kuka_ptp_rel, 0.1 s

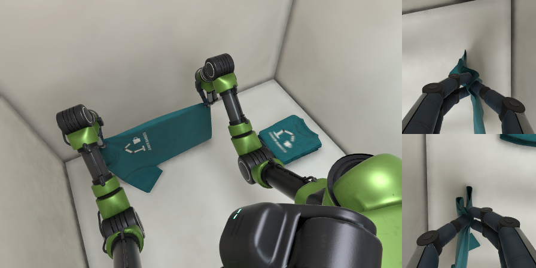R joints 2 41 91 10 -92 169, 707 -219 289, 0 1 -100, -97 -23 0, 0, tips 0 -6 145, 12 7 146, -12 8 146. L joints 1 40 91 10 -93 169, 705 214 289, 0 0 -100, 97 -25 -1, 0, tips 0 10 145, 12 -4 147, -12 -3 146. Torso joints 636. Base. Camera 41 99 1107, 53 -23 -82, -44 -90 -4

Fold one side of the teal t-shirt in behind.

R: PTP_REL {A1 -0.01, A2 1.67, A3 -1.33, A4 -0.01, A5 -0.33, A6 0.07}
L: PTP_REL {A1 -0.01, A2 1.70, A3 -1.43, A4 -0.01, A5 -0.26, A6 0.05}
L: GRIP(0.1)
